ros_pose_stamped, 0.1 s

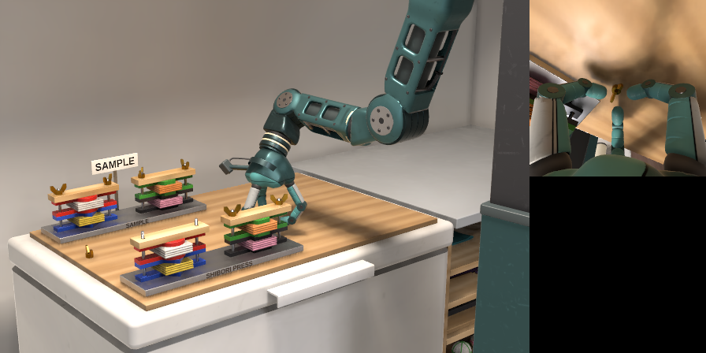R 449 71 30, 0 0 -100, 7 -100 0, 32, tips 0 -26 135, 20 12 135, -21 12 135. Base. Camera -779 1239 618, 70 -66 -27, -69 -73 -1
pose: {position: {x: 0.4486, y: 0.0711, z: 0.0298}, orientation: {x: -0.999, y: -0.034, z: 0.000, w: 0.000}}
gripper: {position: 0.0322}
thumb: {thumb_x: 0.0000, thumb_y: -0.0260, thumb_z: 0.1351}
index: {index_x: 0.0202, index_y: 0.0117, index_z: 0.1350}
middle: {middle_x: -0.0206, middle_y: 0.0119, middle_z: 0.1349}
base: {forward: 0.0000, left: 0.0000, turn_left: 0.000}

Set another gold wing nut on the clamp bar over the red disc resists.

pose: {position: {x: 0.4486, y: 0.0712, z: 0.0234}, orientation: {x: -0.999, y: -0.035, z: 0.000, w: 0.000}}
gripper: {position: 0.0321}
thumb: {thumb_x: 0.0000, thumb_y: -0.0249, thumb_z: 0.1353}
index: {index_x: 0.0201, index_y: 0.0116, index_z: 0.1355}
middle: {middle_x: -0.0199, middle_y: 0.0113, middle_z: 0.1348}
base: {forward: -0.0001, left: 0.0000, turn_left: 0.000}
